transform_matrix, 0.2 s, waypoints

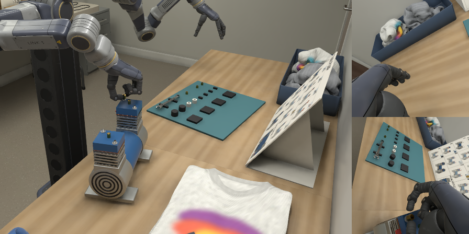R 384 -298 976, -1 0 -100, 50 87 -1, 5, tips 13 32 106, 25 60 108, 7 44 75, -9 41 67, -21 40 60. L 374 447 975, 0 0 -100, -97 -26 0, 96, tips 15 12 123, 21 -106 124, 4 -106 125, -13 -107 122, -28 -104 102. Base. Camera 857 -1070 1425, -33 81 -49, 91 40 5
right matrix: -0.865 0.501 -0.006 0.384 0.501 0.865 -0.004 -0.298 0.003 -0.007 -1.000 0.976; gripper: 0.005; thumb: 0.013 0.032 0.106; index: 0.025 0.060 0.108; middle: 0.007 0.044 0.075; ring: -0.009 0.041 0.067; little: -0.021 0.040 0.060
left matrix: 0.259 -0.966 0.002 0.374 -0.966 -0.259 0.000 0.447 0.001 -0.002 -1.000 0.975; gripper: 0.096; thumb: 0.015 0.012 0.123; index: 0.021 -0.106 0.124; middle: 0.004 -0.106 0.125; ring: -0.013 -0.107 0.122; little: -0.028 -0.104 0.102
base: 0.000 0.000 0.000

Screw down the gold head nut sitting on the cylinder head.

right matrix: -0.865 0.501 -0.006 0.384 0.502 0.865 -0.004 -0.298 0.003 -0.007 -1.000 0.976; gripper: 0.000; thumb: 0.009 0.036 0.106; index: 0.027 0.055 0.108; middle: 0.007 0.045 0.074; ring: -0.010 0.041 0.066; little: -0.020 0.040 0.060
